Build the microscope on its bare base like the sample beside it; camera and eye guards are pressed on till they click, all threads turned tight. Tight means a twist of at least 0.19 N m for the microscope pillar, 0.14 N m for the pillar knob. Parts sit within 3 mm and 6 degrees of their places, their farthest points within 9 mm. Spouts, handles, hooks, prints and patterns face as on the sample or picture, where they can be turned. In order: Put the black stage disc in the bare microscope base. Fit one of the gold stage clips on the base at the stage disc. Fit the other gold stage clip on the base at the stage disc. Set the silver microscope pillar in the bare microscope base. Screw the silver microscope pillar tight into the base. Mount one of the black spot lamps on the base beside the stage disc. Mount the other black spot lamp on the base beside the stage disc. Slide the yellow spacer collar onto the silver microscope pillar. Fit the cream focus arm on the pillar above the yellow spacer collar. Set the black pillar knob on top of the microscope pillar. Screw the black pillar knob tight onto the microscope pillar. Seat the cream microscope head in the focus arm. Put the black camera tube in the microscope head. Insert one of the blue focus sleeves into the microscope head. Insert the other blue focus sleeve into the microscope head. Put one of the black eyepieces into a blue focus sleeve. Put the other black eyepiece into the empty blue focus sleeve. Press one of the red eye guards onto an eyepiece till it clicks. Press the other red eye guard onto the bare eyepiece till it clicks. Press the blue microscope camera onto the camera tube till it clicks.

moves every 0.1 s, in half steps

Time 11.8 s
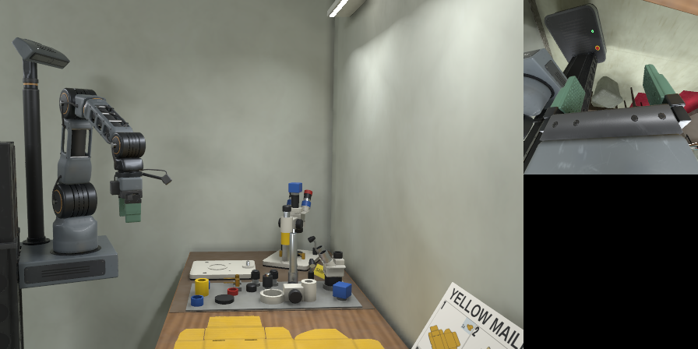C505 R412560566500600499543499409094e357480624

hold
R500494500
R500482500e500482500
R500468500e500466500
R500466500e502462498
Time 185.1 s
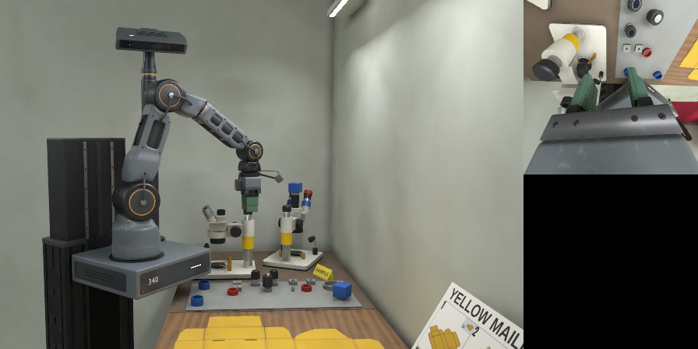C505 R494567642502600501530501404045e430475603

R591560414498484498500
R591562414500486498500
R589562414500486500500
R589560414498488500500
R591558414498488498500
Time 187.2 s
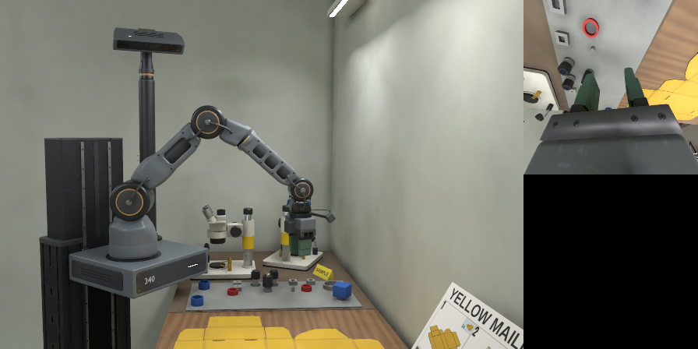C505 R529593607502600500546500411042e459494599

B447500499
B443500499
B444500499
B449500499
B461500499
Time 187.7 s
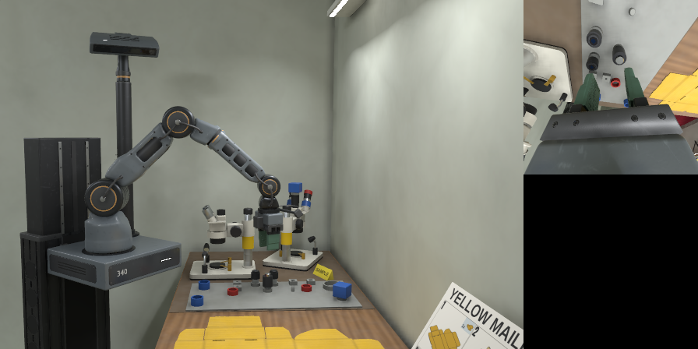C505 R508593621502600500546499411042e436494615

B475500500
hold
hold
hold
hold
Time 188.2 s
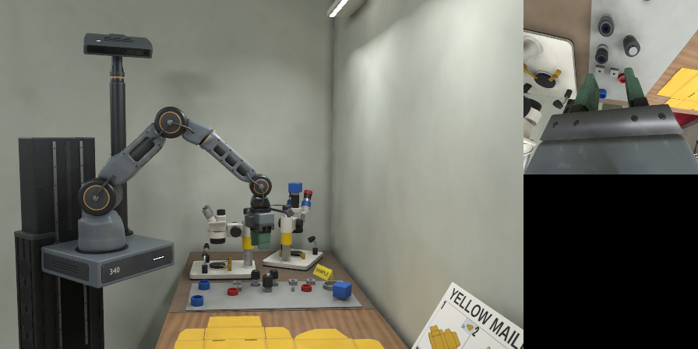C505 R501593626502600500546499411042e431494619

hold
hold
R507512487
R516528475500498500500
R525546460500490500500
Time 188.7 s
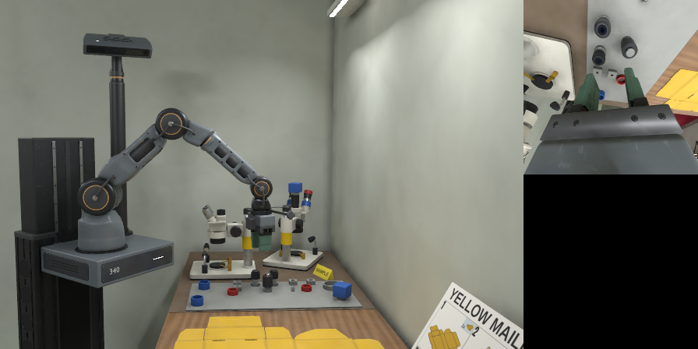C505 R501594624502600500546499411042e433496618

R528556453500484500500
R521556462500482500500
R510548479498486500500
R503530494498492500500
R502516500
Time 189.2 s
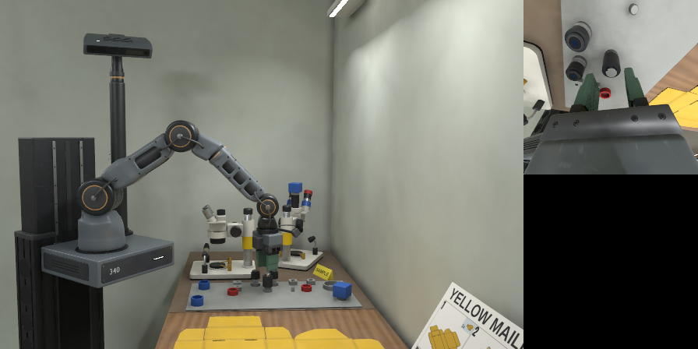C505 R507608616501600500557499418042e440504615

hold
hold
hold
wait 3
R500498498
hold
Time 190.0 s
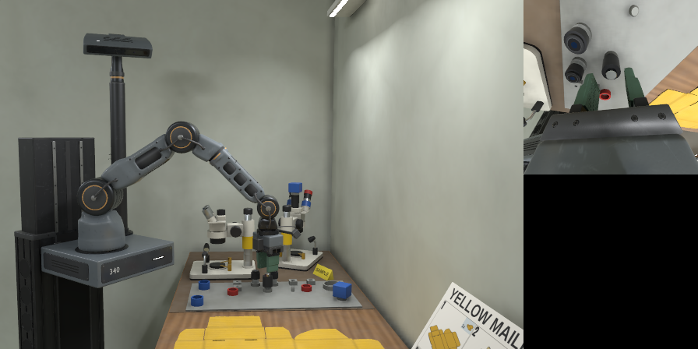C505 R507609616501600499557499418042e440505615

hold
hold
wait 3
R500518500
R500538500
R500548500
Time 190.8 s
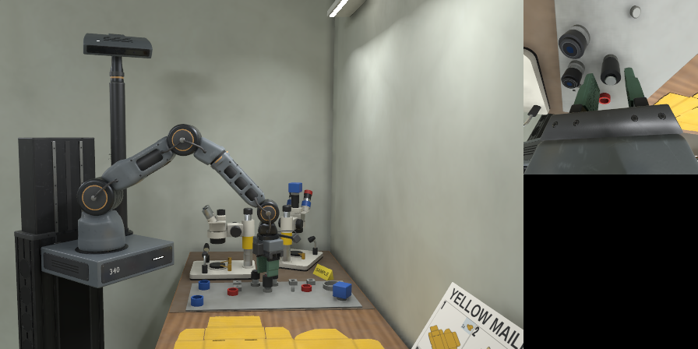C505 R507612616501600499557499418042e442507614

R500546498
R500532498
R500518500
hold
hold
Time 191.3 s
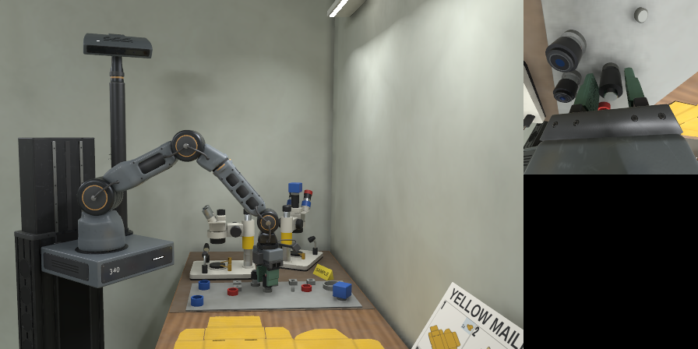C505 R507619616501600499557499418042e445511614

R500498500500500500460
R500500500500500500460
R500500500500500500460
R500500500500500500460
hold
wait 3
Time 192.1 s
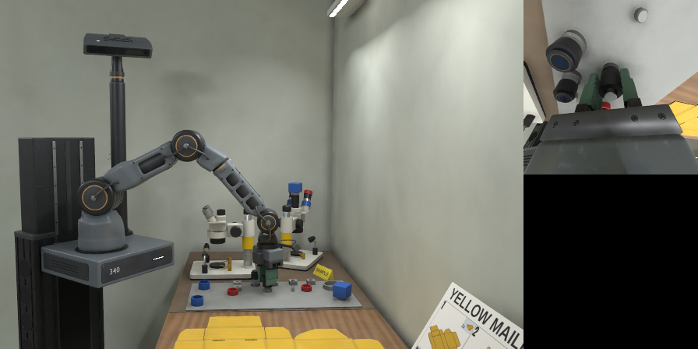C505 R507620616501600499557499418031e445511615

R500480498
R500458500
R496436504
R491420511
R476402528
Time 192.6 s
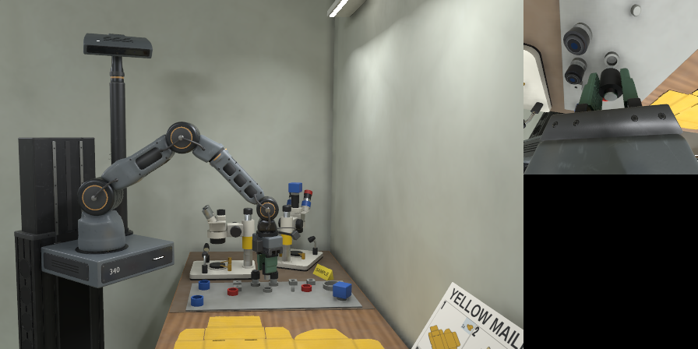C505 R506610616501600499557499418031e440504615

R462392547
R449392562
R442400571502498500500
R436408578
R433414582500498500500
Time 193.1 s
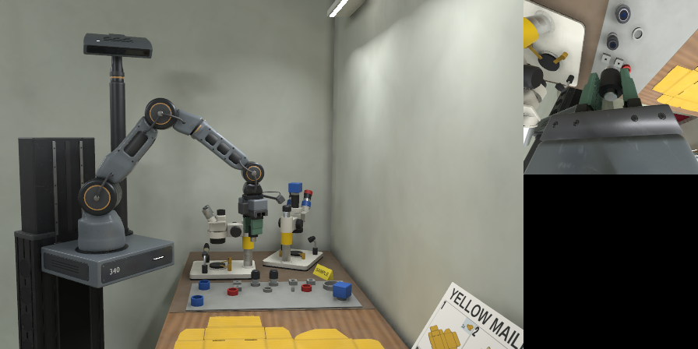C505 R493581633502600500558499418031e421486621

R429420586
R427424590500498500500
R425430593
R425438593502498500500
R431454584
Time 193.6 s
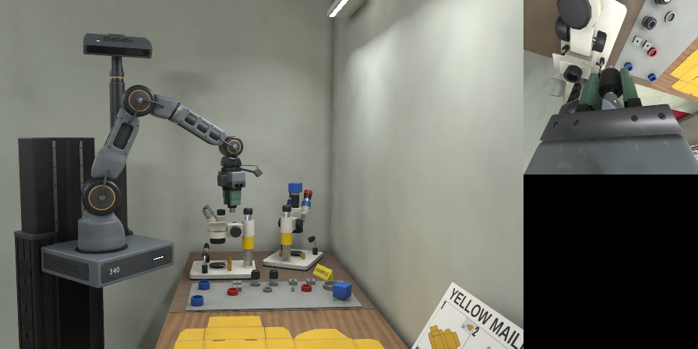C505 R476563654503600500558498419031e402477625

R442472573500498502500
R460500550500498502500
R478520530
R491524513
R498518504
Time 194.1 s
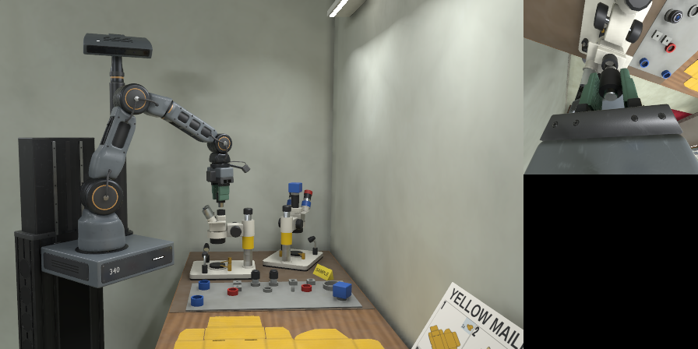C505 R465561668503600500560499420031e398476627

hold
hold
hold
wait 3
R500502500
R500504500
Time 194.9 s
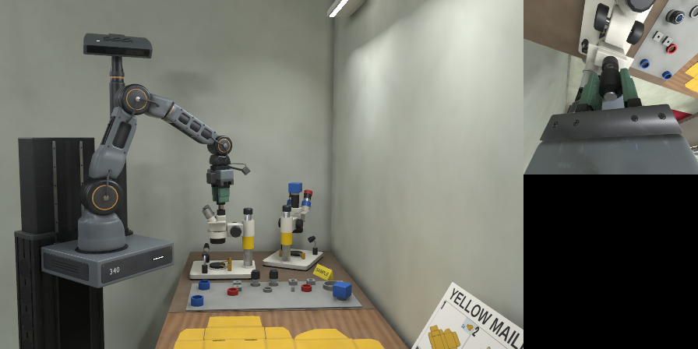C505 R465562668503600500560499420031e398476627

R500506500
R500508500
hold
hold
hold
R500510500
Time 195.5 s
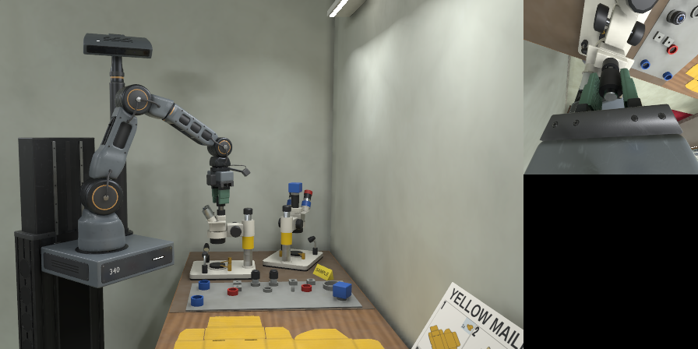C505 R465564668503600501560499420031e399476627

R500520500
R500520500
R500512500
hold
hold
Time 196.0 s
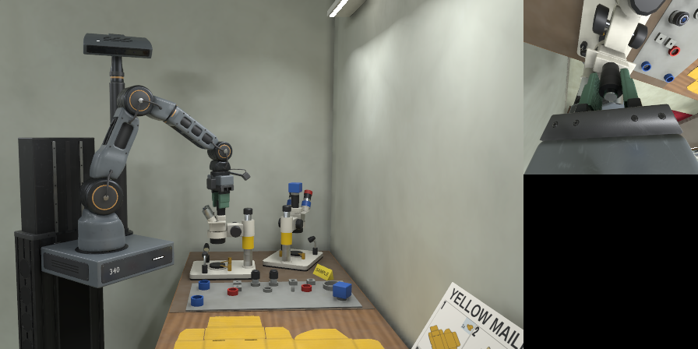C505 R465567668503600500560499420031e400477628

R500500500500500500510
hold
hold
hold
hold
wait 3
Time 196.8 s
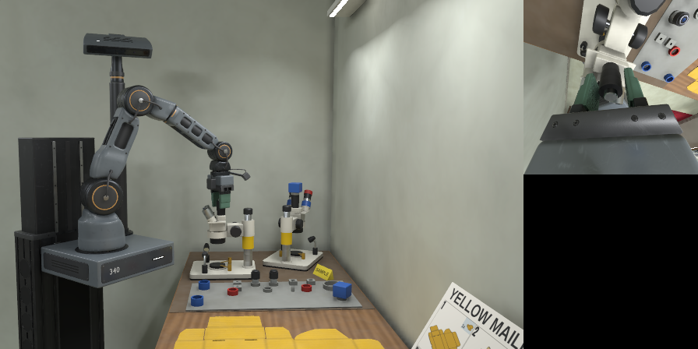C505 R465567668503600500560499420041e400477628

R500482498
R498464498
R498448500
R498444498
R499440490
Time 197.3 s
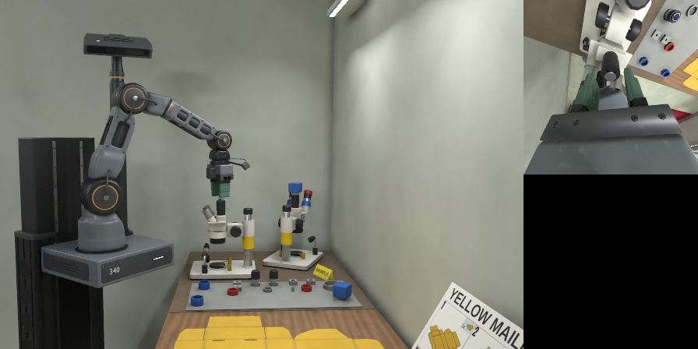C505 R465558668503600500560499420041e397475626

R496444474
R493466446
R491492420498502500507
R489520399498502502500
R489542389
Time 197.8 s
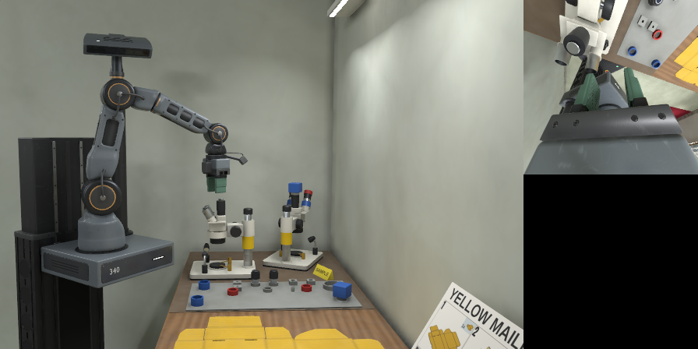C505 R463552652502600500559499419041e389473619

R486558385
R487564389500502500500
R487570391
R489574393
R489580395498502500500
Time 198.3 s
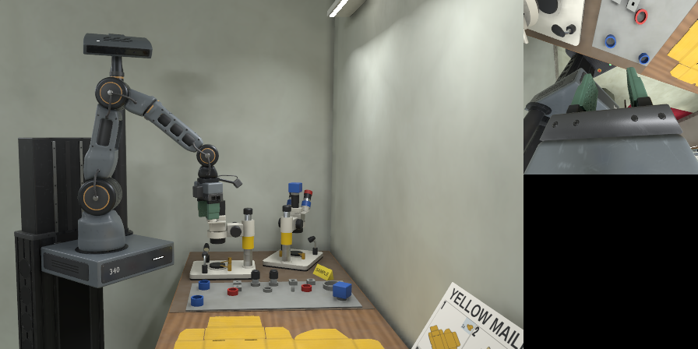C505 R460569623502600500558499419048e388473615

R489582399
R490586401
R490590405
R490596410498502502500
R493600416
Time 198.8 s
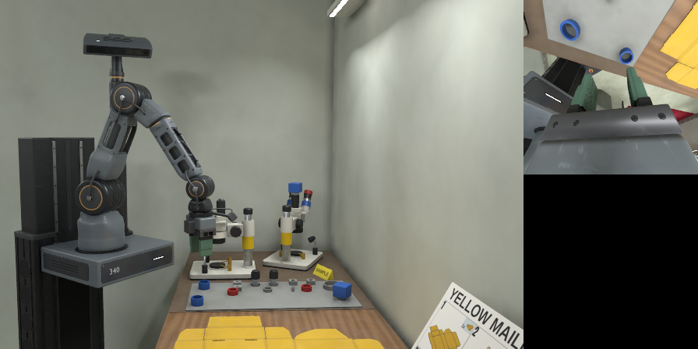C505 R457592597501600500557499418048e403477608

R494600430
R496594448
R497578468
R499558484
R499534494
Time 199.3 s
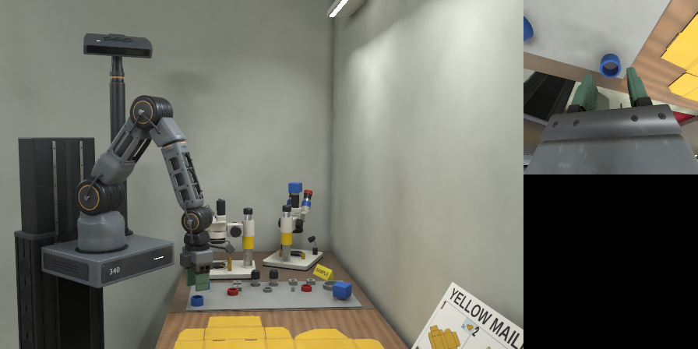C505 R456614585500600500557499418048e420487598

R500516500
R500506500
hold
hold
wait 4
R500516502
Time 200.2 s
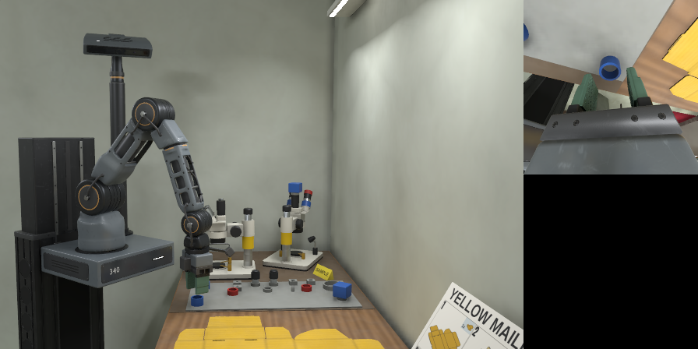C505 R456616585501600499557499418048e422489597

R500534502502500500500
R500540502
R500536500
R500526500
R500514500
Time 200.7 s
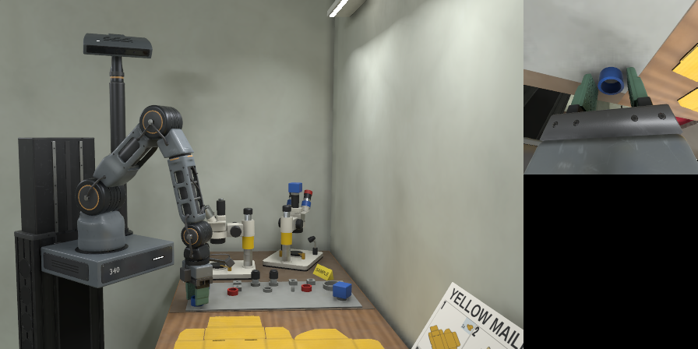C505 R455625585501600500557500418048e428495595

R500504500
hold
R500500500500500500460
R500500500500500500460
R500500500500500500460
hold
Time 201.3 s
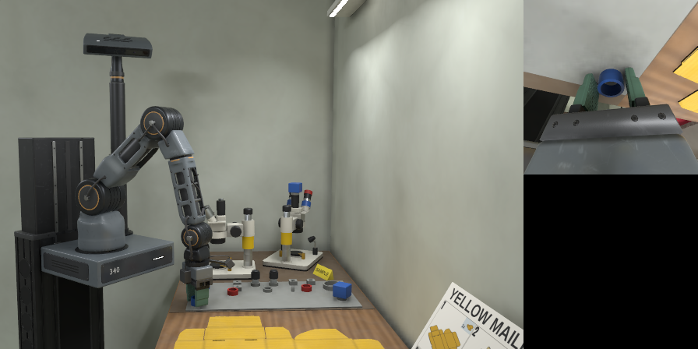C505 R456625585501600500557500418039e429495595

R500500500500500500461
hold
hold
hold
R500480500
R499454506
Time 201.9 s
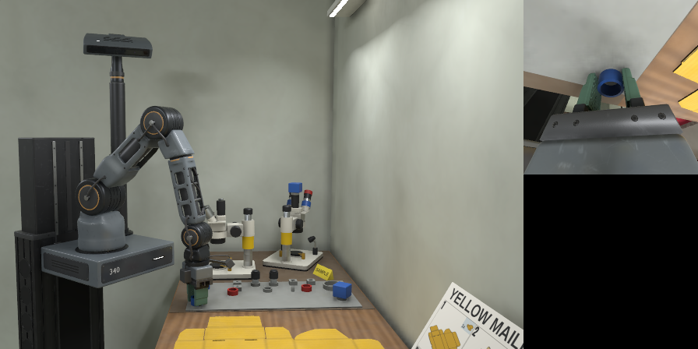C505 R456624585501600500557500418035e428494595

R494424523
R487406541
R483398564
R477400582
R474406595
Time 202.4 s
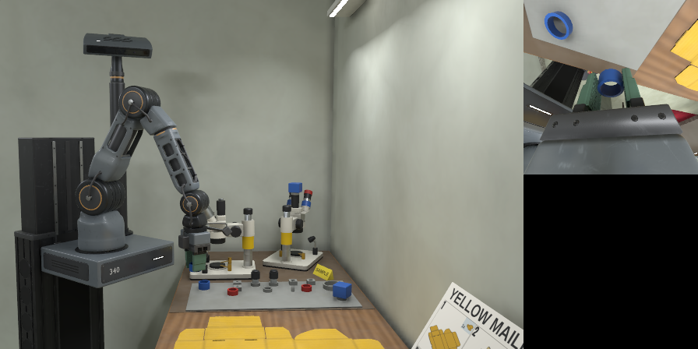C505 R453603596501600500557499418035e407478607

R474410601
R475416604502502500500
R473418611504504498500
R474424615509508491500
R478428616513514483500
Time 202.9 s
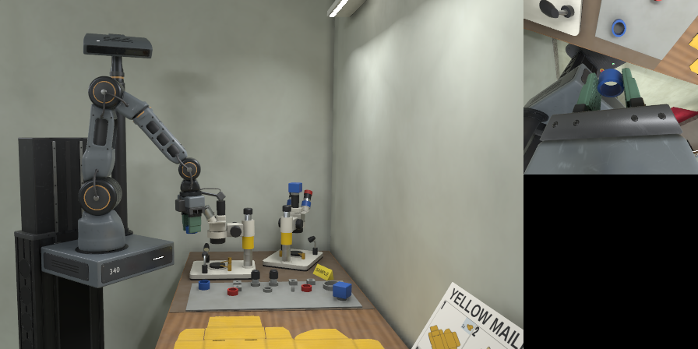C505 R445578626505600501554499416035e380472614

R482432618518520474500
R484436618519524468500
R487446605519526466500
R493458589517526466500
R498468574515522469500
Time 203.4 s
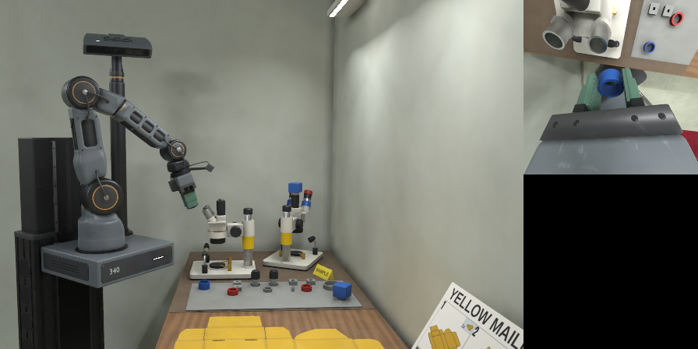C505 R442563654533594512535499406035e365473606

R502476566512520471500
R503484558510520471500
R507490554508520473500
R512500549508518473500
R518510547506518473500
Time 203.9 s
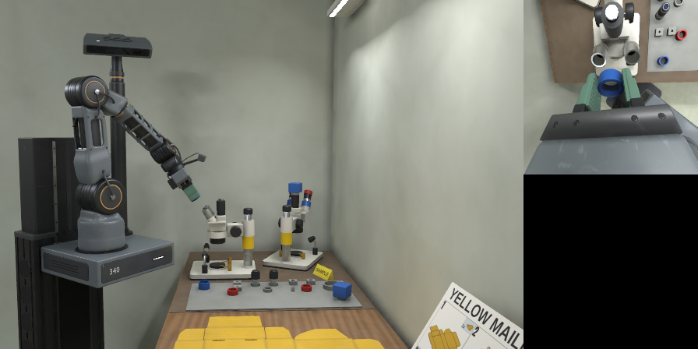C505 R443559669557581511518500402035e371472607

R523526536504514480500
R526534524503508488500
R521530508
R512516501
R504506500
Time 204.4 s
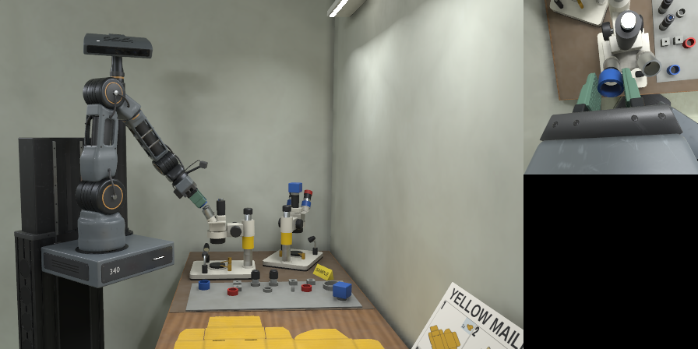C505 R448565675566575508512500401035e379472618

hold
hold
hold
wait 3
R502504498
R502506498502500498500
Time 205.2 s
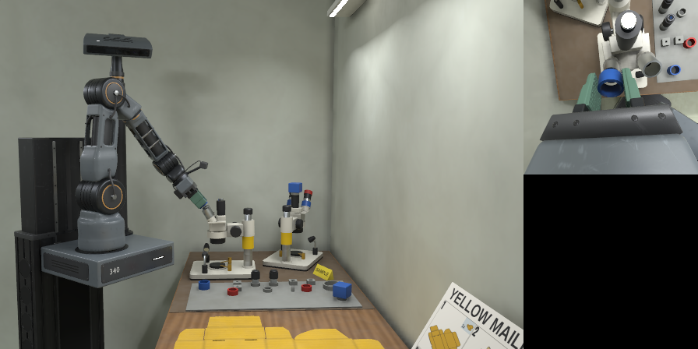C505 R448566675566575508512501401035e380472618

R504504498
R504500500500500500500
R506498499500500502500
R506498501499500506500
R504500500499500512500
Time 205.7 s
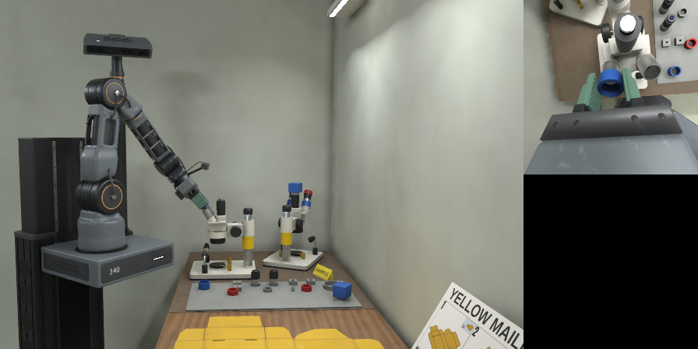C505 R449566675565576508512501401035e380472619

R504500500498500518500
R504502500498500520500
R504502500498500518500
R502504500499500510500
R502504500
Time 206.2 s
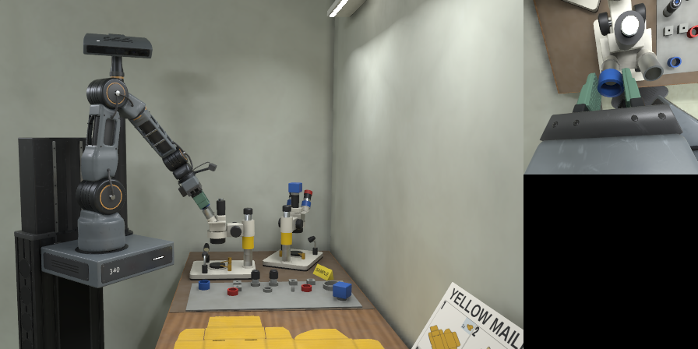C505 R450567675553585507512501401035e381472620

hold
hold
hold
R506510501
R512522501
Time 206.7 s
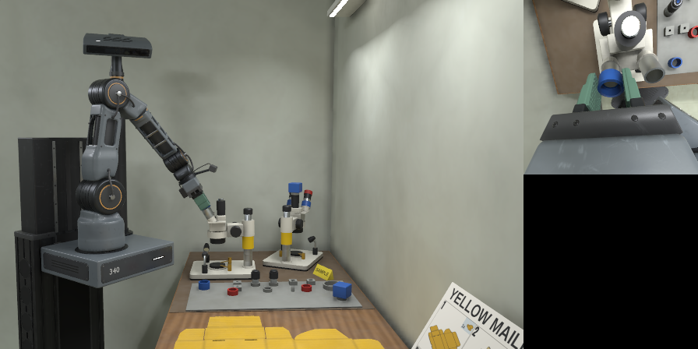C505 R450568675553584507512501401035e382472621

R514526503
R514524501
R512518501
R508512499
R502506500
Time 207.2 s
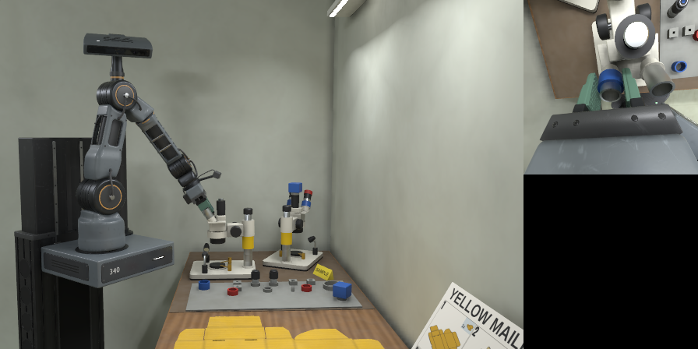C505 R454574675553585507512501401035e387473625

R500502500
hold
hold
R500500500500500502510
hold
R500500500500500500500
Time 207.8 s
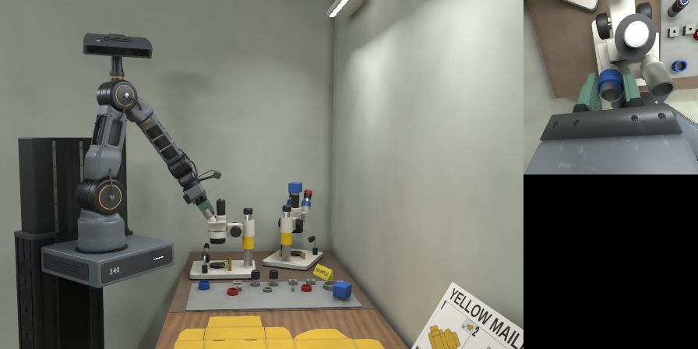C505 R454574675552585507512501401035e387473625

hold
hold
hold
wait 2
R492484499
R480468496
